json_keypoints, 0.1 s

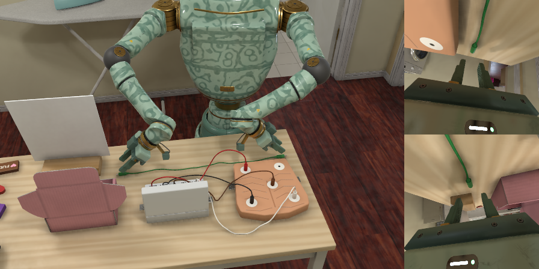R 571 -350 55, 15 -70 -70, 98 21 -1, 44. L 453 199 57, -15 68 -72, -98 -22 0, 29. Base. Camera 1572 27 1080, -75 -7 -66, -8 100 -2
{"right": {"points": [553.1, -265.9, 139.2, 539.2, -356.9, 55.8, 602.0, -343.3, 55.2]}, "left": {"points": [471.8, 116.9, 142.4, 429.3, 193.2, 56.6, 477.4, 204.0, 56.5]}, "base": [0.0, 0.0, 0.000]}

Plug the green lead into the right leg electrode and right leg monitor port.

{"right": {"points": [553.7, -266.0, 136.6, 550.5, -354.6, 53.0, 591.8, -345.7, 52.7]}, "left": {"points": [472.3, 116.9, 140.0, 433.3, 193.9, 54.1, 474.5, 203.2, 54.1]}, "base": [0.0, 0.1, 0.000]}
